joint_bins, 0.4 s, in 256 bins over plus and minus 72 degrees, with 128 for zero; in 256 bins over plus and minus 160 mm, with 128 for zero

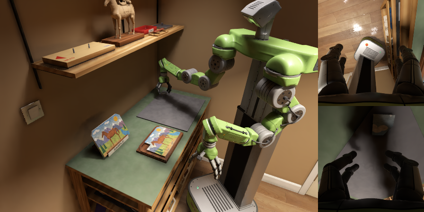R joints 72 25 47 25 137 126 -118, 248 -707 880, 0 7 -100, -100 -2 0, 65, tips 18 -41 146, 18 40 147, -18 41 147, -18 -40 147. L joints -3 -47 75 89 108 161 -129, 357 180 909, 0 0 -100, 49 -87 0, 126, tips 18 74 147, 18 -74 147, -18 -74 147, -18 74 147. Torso joints 711. Base. Camera 801 750 1680, -28 -81 -52, -95 32 1

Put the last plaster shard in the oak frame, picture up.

135 160 92 119 140 108 139 132 128 128 128 128 128 128 128 128 128 128 128 128 128 128 128 128 128 128 128 255 128 128 128 128 128 128 128 128 128 128 128 128 128 128 128 128
